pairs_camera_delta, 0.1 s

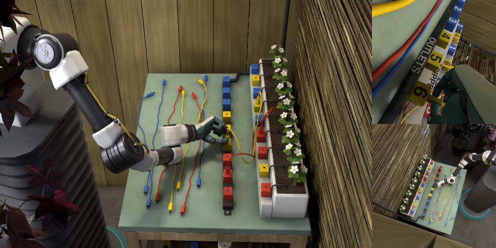R 154 53 1744, 93 37 -1, 26 -64 72, 1, tips 14 35 106, 18 57 108, 7 46 62, -10 43 56, -22 42 51. Base. Camera 1242, -4 -76 -65

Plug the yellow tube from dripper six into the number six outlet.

position x=-1 y=+6 z=+3 rotation rx=+0.0 ry=-0.2 rz=+0.4 grip=-1 thumb thumb_x=+4 thumb_y=+16 thumb_z=-10 index index_x=+4 index_y=-16 index_z=-11 middle middle_x=+0 middle_y=+0 middle_z=+0 ring ring_x=+0 ring_y=+0 ring_z=+0 little little_x=+0 little_y=+0 little_z=+0 | base forward=+0 left=+0 turn_left=+0.0
